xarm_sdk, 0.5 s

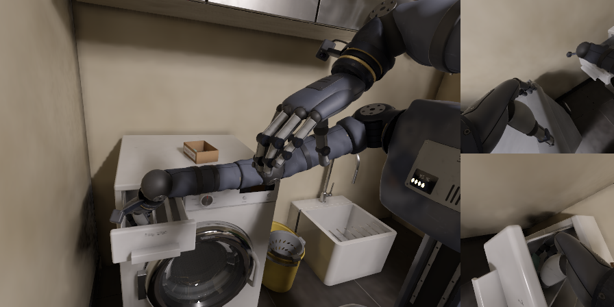R 704 -350 759, -18 -11 -98, 59 -81 -2, 18, tips 15 24 124, 15 70 125, 7 43 67, -10 40 60, -21 40 54. L 482 -17 1101, 0 0 -100, -100 0 0, 96, tips 15 12 123, 21 -106 124, 4 -106 125, -13 -107 122, -28 -104 102. Camera 704 274 1230, -35 -87 -34, -94 34 9
right.set_servo_cartesian([704.5, -350.4, 758.5, -179.1, 12.3, 36.3])
right.set_gripper_position(158)
right.move_thumb(15.1, 23.7, 124.2)
right.move_index(15.4, 69.6, 125.5)
right.move_middle(6.6, 43.5, 67.1)
right.move_ring(-9.6, 39.9, 59.7)
right.move_little(-20.9, 40.0, 54.0)
left.set_servo_cartesian([481.7, -16.9, 1101.5, 180.0, 0.0, -89.9])
left.set_gripper_position(850)
left.move_thumb(15.1, 12.0, 123.1)
left.move_index(21.1, -105.7, 124.2)
left.move_middle(4.0, -106.2, 125.3)
left.move_ring(-12.5, -106.9, 121.6)
left.move_little(-28.1, -104.4, 102.2)

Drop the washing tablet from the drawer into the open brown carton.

right.set_servo_cartesian([704.7, -350.5, 801.2, -179.0, 12.3, 36.3])
right.set_gripper_position(25)
right.move_thumb(16.4, 37.9, 121.0)
right.move_index(17.1, 55.5, 122.3)
right.move_middle(6.6, 44.5, 63.0)
right.move_ring(-10.1, 41.3, 57.0)
right.move_little(-21.0, 40.7, 51.9)
left.set_servo_cartesian([481.7, -16.7, 1101.5, 180.0, 0.0, -89.9])
